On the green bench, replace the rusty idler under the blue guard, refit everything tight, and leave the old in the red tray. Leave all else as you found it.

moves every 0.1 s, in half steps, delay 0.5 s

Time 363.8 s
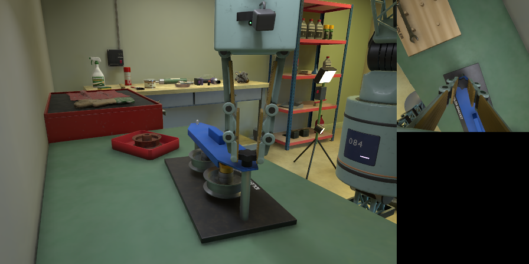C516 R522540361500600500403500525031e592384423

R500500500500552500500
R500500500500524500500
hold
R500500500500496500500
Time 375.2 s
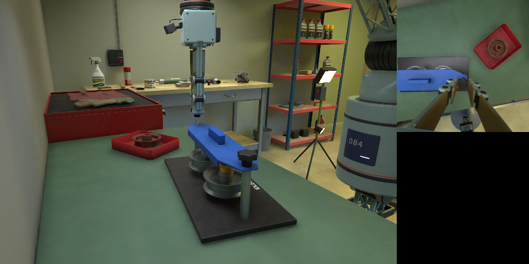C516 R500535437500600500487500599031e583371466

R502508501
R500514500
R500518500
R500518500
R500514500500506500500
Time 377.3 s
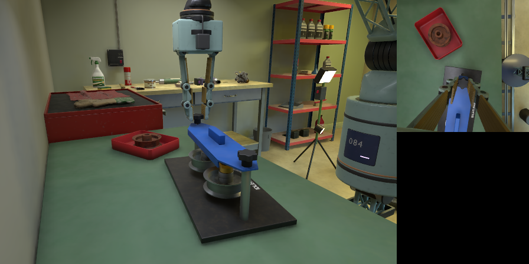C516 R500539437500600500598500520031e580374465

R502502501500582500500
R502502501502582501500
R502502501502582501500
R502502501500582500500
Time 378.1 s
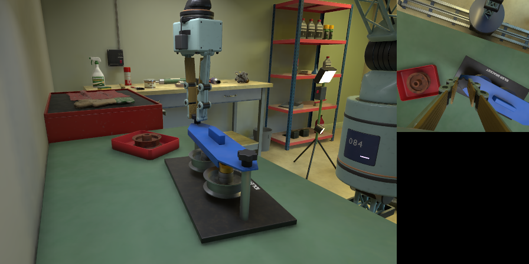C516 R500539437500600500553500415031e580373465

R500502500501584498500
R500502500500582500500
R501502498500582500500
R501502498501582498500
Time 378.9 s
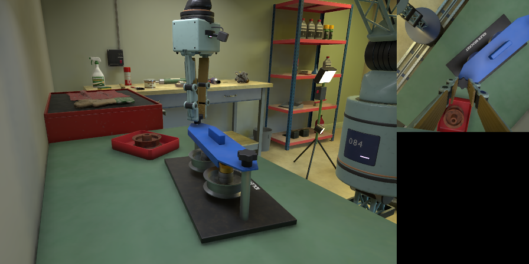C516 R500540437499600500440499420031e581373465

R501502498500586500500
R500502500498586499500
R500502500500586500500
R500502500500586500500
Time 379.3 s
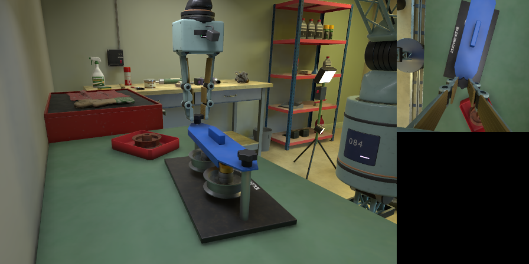C516 R500540437499600500405499468031e581373465

R501502498498584499500
R500502500500584500500
R500502500500562500500
hold
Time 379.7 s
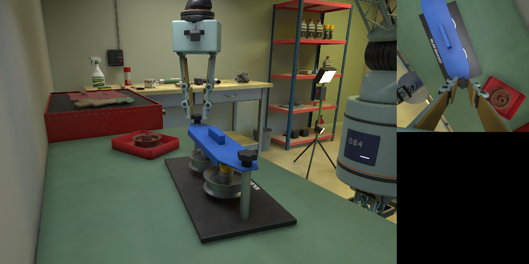C516 R500540437500600500404500529031e581373465

R500500500498506499500
hold
hold
R500502500500498500513
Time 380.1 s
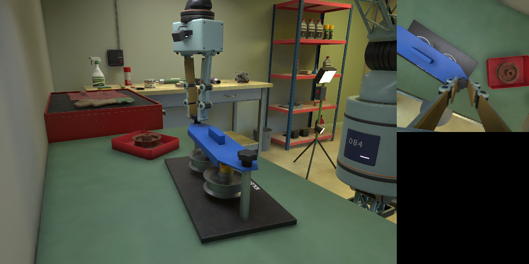C516 R500540437500600501439499579031e581373465

hold
hold
R498500499
hold
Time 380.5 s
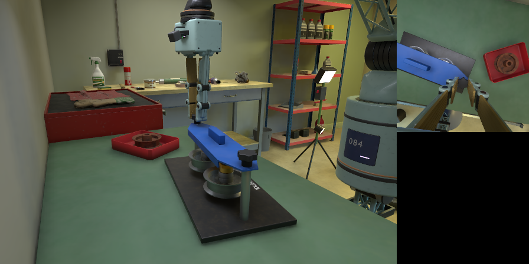C516 R500540437500600500450500587031e581373465

R500500500500476500500
R502500501500444500500
R500500500500422500500
R500500500500416500500
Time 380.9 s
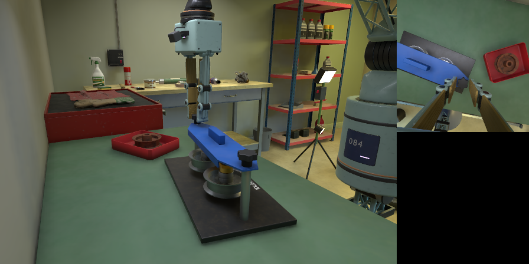C516 R500540437500600500449500586044e580374465

R500500500500416500500
R500500500500416500500
R500500500500418500500
R500500500500416500500
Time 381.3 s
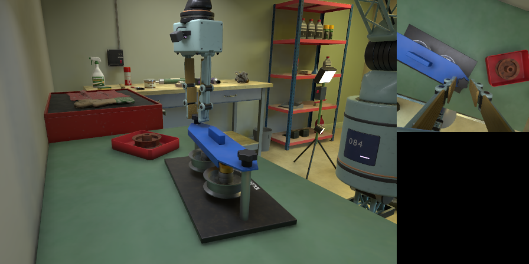C516 R500540437500600500434500575044e581374465

R500498500500416500500
R498500499500418500500
R498500499501418498500
R500500500501418498500
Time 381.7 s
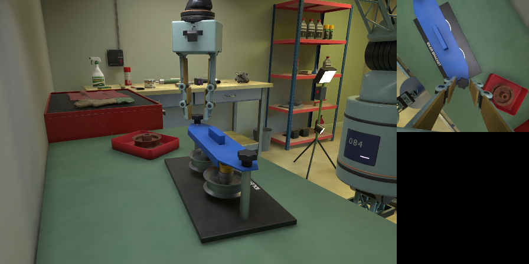C516 R500540437500600500403500524044e581373465

R500500500500416500500
R502500501500416500500
R500500500500416500500
R500500500500416500500
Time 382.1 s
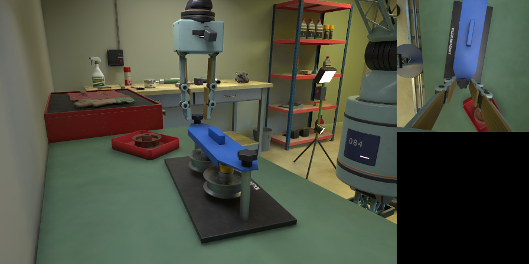C516 R500540437499600500407499464044e581373465

R500500500500418500500
R500500500500418500500
R500500500500416500500
R500500500500418500500
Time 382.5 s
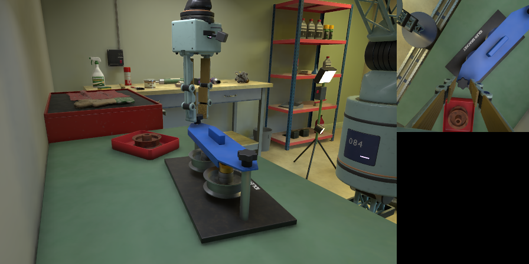C516 R500540437500600500438500422044e580374465

R500500500500418500500
R500500500500416500500
R500500500500416500500
R500500500500418500500
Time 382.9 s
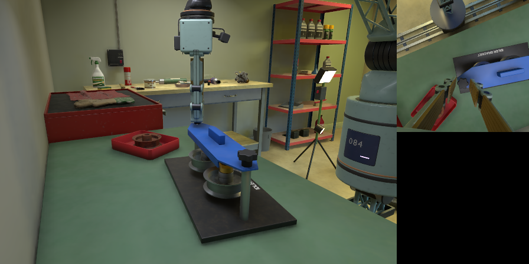C516 R500540437500600500494500400044e581373465

R500500500500418500500
R500500500500416500500
R500500500500416500500
R500500500500426500500
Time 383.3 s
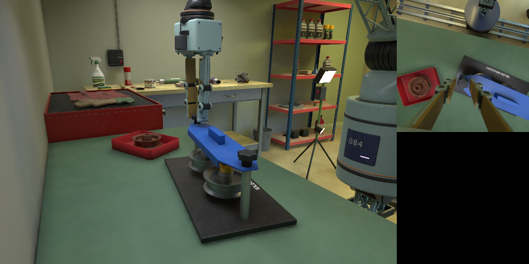C516 R500540437500600500558500419044e580373465

R500500500500458500500
hold
hold
R500500500500500500460
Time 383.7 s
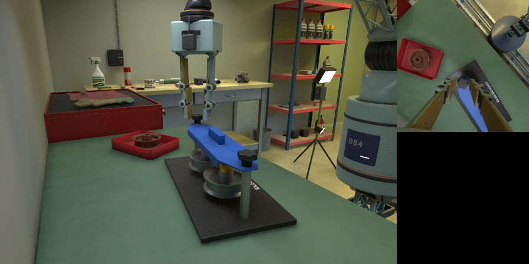C516 R500540437500600500592500460044e580373465

R500500500500500500460
R500500500500500500460
R500500500500502500490
R500500500500502500490
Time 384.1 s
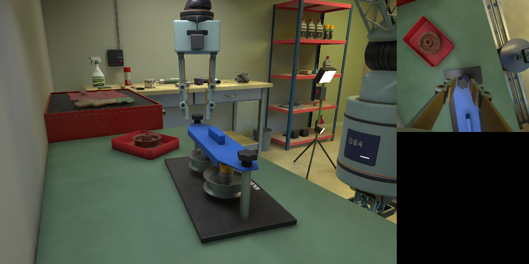C516 R500540437500600500600500501044e580374465

R500500500500500500490
R500500500500510500500
R500500500500540500500
R500500500500568500500
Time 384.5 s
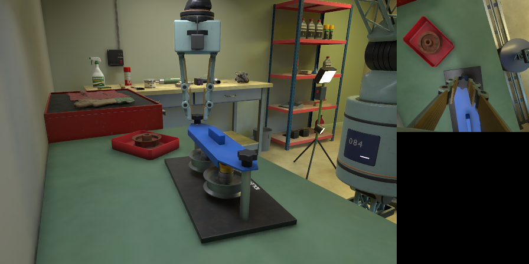C516 R500540437500600500600500501032e580373465

R500500500500582500500
R500500500500584500500
R500500500500584500500
R500500500500584500500
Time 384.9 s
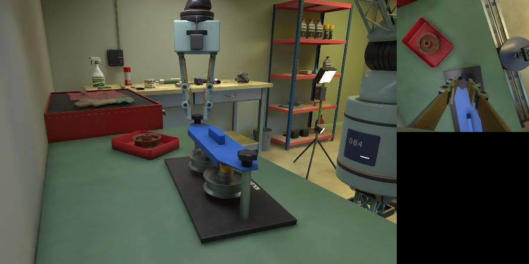C516 R500540437500600500600500494031e580374465

R500500500500582500500
R500500500500582500500
R500500500500584500500
R500500500500584500500
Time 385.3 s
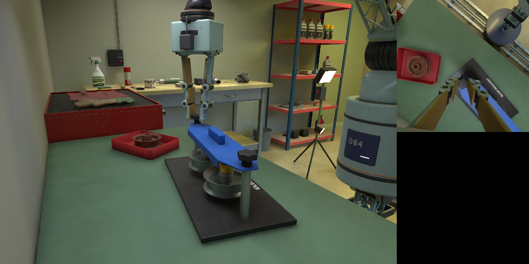C516 R500540437500600500580500440031e581373465

R500500500500584500500
R500500500500582500500
R500500500500582500500
R500500500500584500500
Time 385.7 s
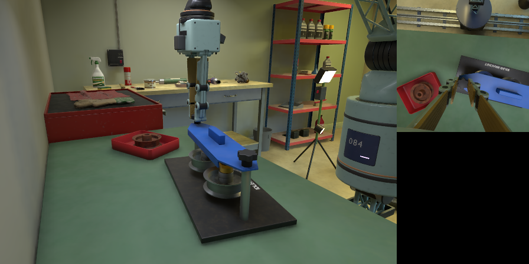C516 R500540437500600500532500405031e581373465

R500500500500584500500
R500500500500584500500
R500500500500584500500
R500500500500582500500
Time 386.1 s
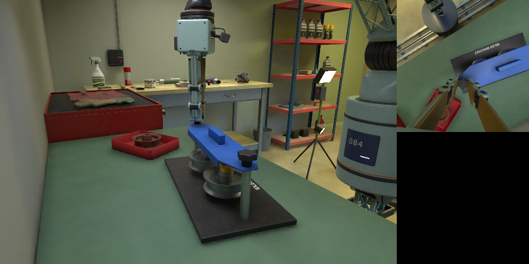C516 R500540437500600500472500404031e581373465

R500500500500582500500
R500500500500584500500
R500500500500584500500
R500500500500582500500
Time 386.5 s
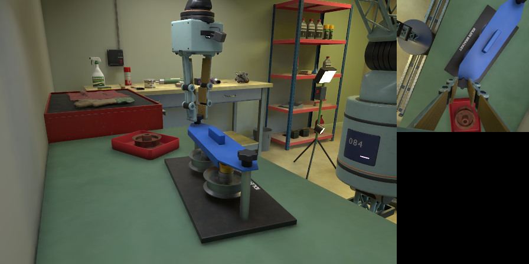C516 R500540437500600500421500438031e580374465

R500500500500582500500
R500500500500584500500
R500500500500584500500
R500500500500582500500
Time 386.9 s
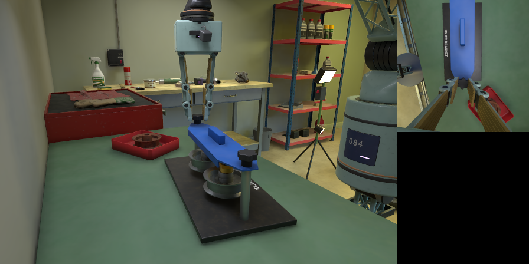C516 R500540437500600500400500494031e580374465

R500500500500582500513
R500500500500560500500
R500500500500528500500
hold
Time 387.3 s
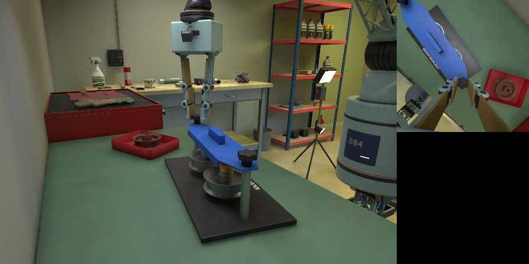C516 R500540437500600500415500552031e580374465

R500500500500498500500
R500500500500474500500
R500500500500442500500
R500500500500420500500
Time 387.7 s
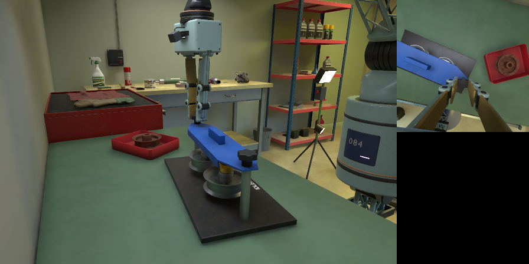C516 R500540437500600500449500586037e580374465

R500500500500414500500
R500500500500416500500
R500500500500414500500
R500500500500414500500
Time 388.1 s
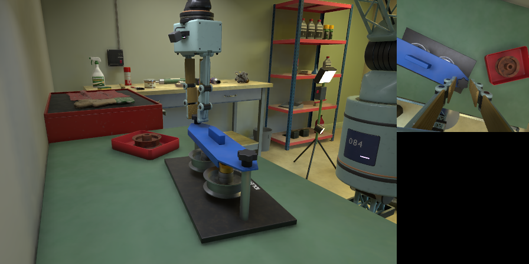C516 R500540437500600500440500580044e580374465

R500500500500416500500
R500500500500416500500
R500500500500414500500
R500500500500416500500
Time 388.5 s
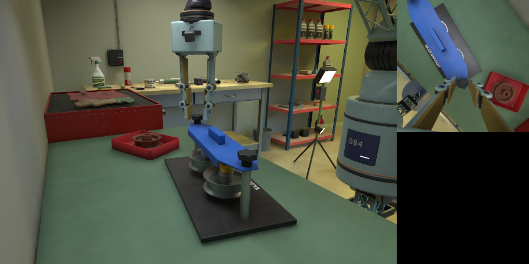C516 R500540437500600500405500531044e580374465

R500500500500416500500
R500500500500416500500
R500500500500416500500
R500500500500416500500
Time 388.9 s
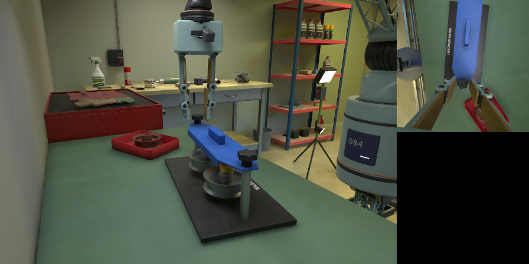C516 R500540437500600500405500469044e580374465

R500500500500416500500
R500500500500416500500
R500498500500416500500
R500500500500416500500
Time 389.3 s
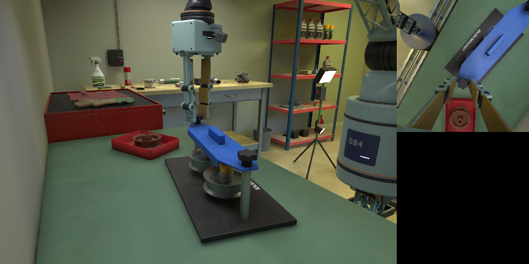C516 R500540437500600500441500420044e580374465

R500500500500416500500
R500500500500416500500
R500500500500414500500
R500500500500414500500
